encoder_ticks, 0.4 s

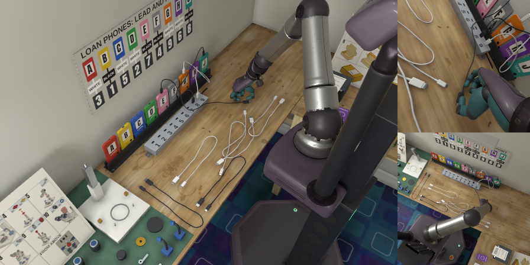R joints 41 53 14 99 29 25 -101, 481 -179 22, -17 -16 -97, 74 63 -24, 14, tips 17 26 106, 17 67 108, 7 43 74, -10 40 66, -22 39 60. Torso joints 685. Base. Camera -175 811 1168, 45 -47 -76, -72 -69 0
2518,2649,2202,3177,2377,2328,902,14,17,26,106,17,67,108,7,43,74,-10,40,66,-22,39,60,685,0,0,2048

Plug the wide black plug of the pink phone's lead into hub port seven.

2483,2724,2199,2996,2203,2655,777,14,17,26,106,17,67,108,7,43,74,-10,40,65,-21,39,59,685,0,0,2048
